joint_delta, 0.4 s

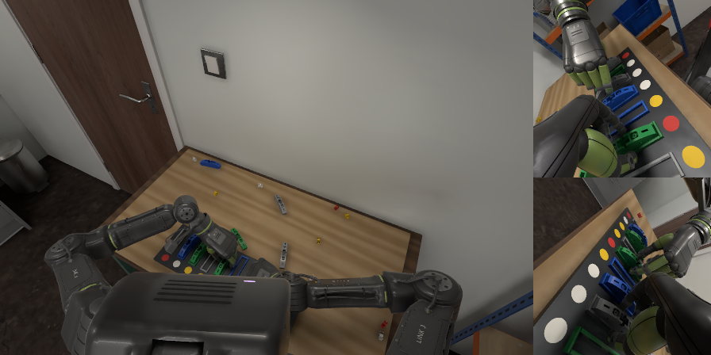R joints 75 24 -103 130 27 -61 35, 321 54 46, 35 -1 -94, 17 98 5, 17, tips 15 24 124, 15 69 126, 7 43 70, -10 41 62, -22 40 56. L joints 39 61 -49 117 98 -70 -54, 342 186 47, 0 -2 -100, 11 99 -2, 15, tips 15 -25 124, 15 -68 126, 7 -43 70, -10 -40 62, -22 -40 56. Torso joints 390. Base. Camera 8 -79 883, 63 23 -74, 33 -94 -1

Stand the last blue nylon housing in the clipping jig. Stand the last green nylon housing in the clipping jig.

R507501505505509497499498t500502500i500499500m500500505r500500504l501499503 L504502503504503496505499t500500500i500500500m500500504r500500503l500500503 B500500500
